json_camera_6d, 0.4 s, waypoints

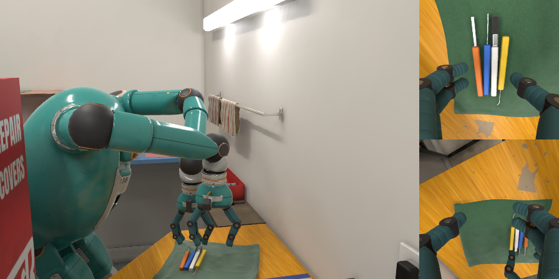R 11 250 1005, 0 98 18, -98 -4 18, 61, tips 0 -39 145, 12 39 147, -12 38 147. L -50 296 1199, 0 98 19, 98 4 -21, 55, tips 0 37 146, 12 -35 147, -12 -36 147. Base. Camera 1276, 0 -98 -18
{"right": {"position": [0.011, 0.250, 1.005], "rotation": [-0.183, 0.178, -0.967, -0.983, -0.037, 0.179], "gripper": 0.061, "thumb": [0.000, -0.039, 0.145], "index": [0.012, 0.039, 0.147], "middle": [-0.012, 0.038, 0.147]}, "left": {"position": [-0.050, 0.296, 1.199], "rotation": [0.217, -0.190, 0.958, 0.976, 0.039, -0.213], "gripper": 0.055, "thumb": [0.000, 0.037, 0.146], "index": [0.012, -0.035, 0.147], "middle": [-0.012, -0.036, 0.147]}, "base": [0.000, 0.000, 0.000]}

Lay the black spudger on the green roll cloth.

{"right": {"position": [0.011, 0.250, 1.005], "rotation": [-0.183, 0.178, -0.967, -0.983, -0.037, 0.179], "gripper": 0.061, "thumb": [0.000, -0.040, 0.146], "index": [0.012, 0.039, 0.147], "middle": [-0.012, 0.038, 0.147]}, "left": {"position": [-0.012, 0.253, 1.349], "rotation": [0.581, -0.229, 0.781, 0.812, 0.101, -0.574], "gripper": 0.056, "thumb": [0.000, 0.037, 0.146], "index": [0.012, -0.036, 0.147], "middle": [-0.012, -0.036, 0.147]}, "base": [0.000, 0.000, 0.000]}
